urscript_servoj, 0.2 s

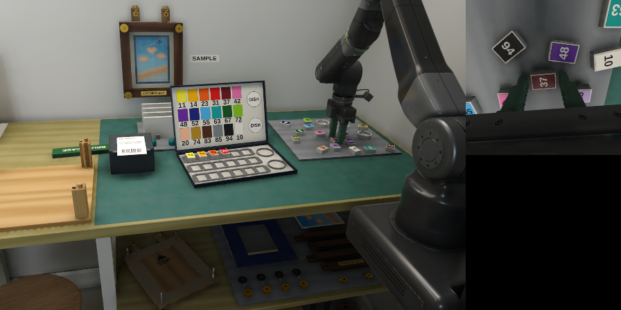R joints 2 59 74 0 48 87, 633 -85 827, 0 0 -100, -100 -3 0, 43. Torso joints 487. Base. Camera -512 598 1382, 86 -25 -45, -25 -97 5
servoj([0.0328, 1.0294, 1.2831, -0.0036, 0.8314, 1.5133])
rq_move(156)
set_torso([0.487])
set_base([0.000, 0.000, 0.0000])

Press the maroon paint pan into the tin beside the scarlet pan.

servoj([0.0330, 1.0258, 1.2913, -0.0035, 0.8183, 1.5102])
rq_move(249)
